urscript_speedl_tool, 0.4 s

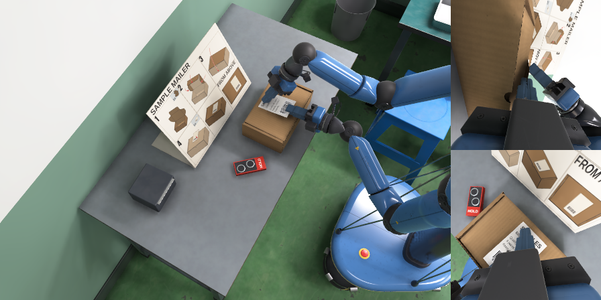R 107 1271 812, -50 84 -21, -43 -3 90, 0. L 188 1279 772, -86 14 49, -13 -99 6, 0. Base. Camera 2180, -3 90 43, 100 3 0

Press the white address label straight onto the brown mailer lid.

speedl(in_tool([-0.008, 0.000, 0.015, -0.01, 0.00, 0.02]), a=5) # right
rq_move(254) # right
speedl(in_tool([0.000, 0.000, 0.000, 0.00, 0.00, 0.00]), a=5) # left
rq_move(255) # left
set_base([0.000, 0.000, 0.000])
